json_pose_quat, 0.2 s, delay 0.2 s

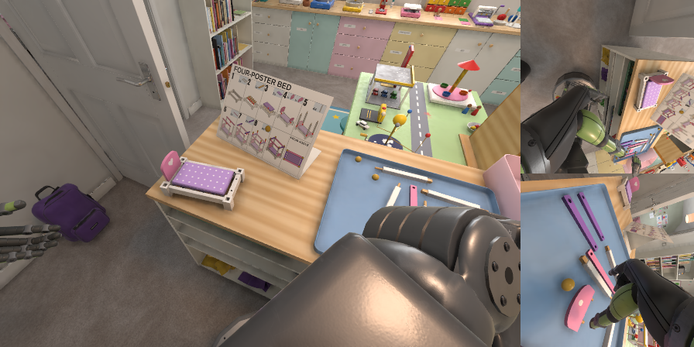R -38 -636 64, 25 -42 -87, 87 49 1, 66, tips 15 -9 124, 15 101 125, 6 43 74, -10 40 66, -21 39 59. L 501 174 248, -24 -95 -18, -18 -14 97, 96, tips 15 12 123, 21 -106 124, 4 -106 125, -13 -107 122, -28 -104 102. Base. Head -37 49. Camera 81 -47 619, 52 -39 -76, -61 -80 0
{"right": {"position": [-0.038, -0.636, 0.064], "rotation": [0.223, 0.489, 0.834, -0.123], "gripper": 0.066, "thumb": [0.015, -0.009, 0.124], "index": [0.015, 0.101, 0.125], "middle": [0.006, 0.043, 0.074], "ring": [-0.010, 0.040, 0.066], "little": [-0.021, 0.039, 0.059]}, "left": {"position": [0.501, 0.174, 0.248], "rotation": [0.639, 0.754, -0.146, -0.033], "gripper": 0.096, "thumb": [0.015, 0.012, 0.123], "index": [0.021, -0.106, 0.124], "middle": [0.004, -0.106, 0.125], "ring": [-0.013, -0.107, 0.122], "little": [-0.028, -0.104, 0.102]}, "base": [0.000, 0.000, 0.000], "head": [-0.651, 0.863]}

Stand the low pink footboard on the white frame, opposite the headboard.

{"right": {"position": [-0.063, -0.657, 0.045], "rotation": [0.221, 0.493, 0.832, -0.128], "gripper": 0.067, "index": [0.015, 0.103, 0.124], "middle": [0.006, 0.043, 0.075], "ring": [-0.010, 0.040, 0.065]}, "left": {"position": [0.501, 0.173, 0.248], "rotation": [0.640, 0.754, -0.145, -0.033]}}
